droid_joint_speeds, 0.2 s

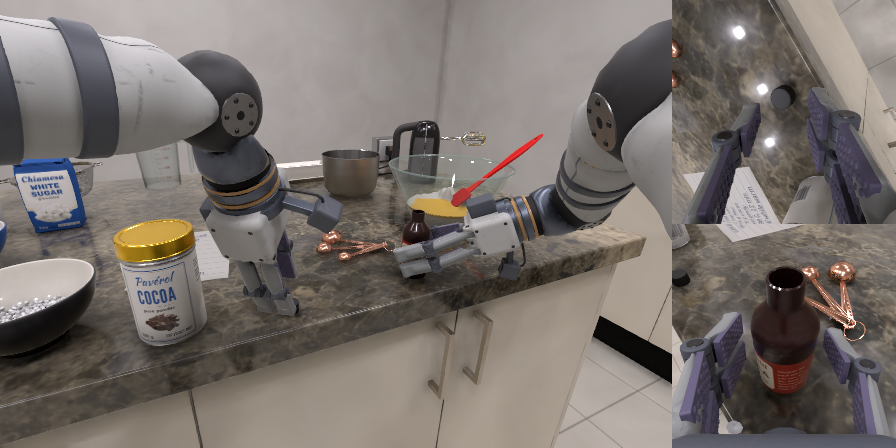R joints 154 14 -42 82 89 -87 -128, 547 -332 42, 58 69 -42, 77 -64 0, 68. L joints 149 -4 69 68 -60 -63 121, 503 -112 58, 34 -25 -91, -74 52 -42, 40. Torso joints 377. Camera 151 -36 274, 86 -36 -37, -39 -92 0

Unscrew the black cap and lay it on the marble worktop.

[0.13, 0.19, -0.17, 0.01, -0.21, -0.16, -0.06, 0.44, 0.18, 0.06, 0.05, 0.18, 0.08, -0.05, 0.11, 0.63, 0.000]
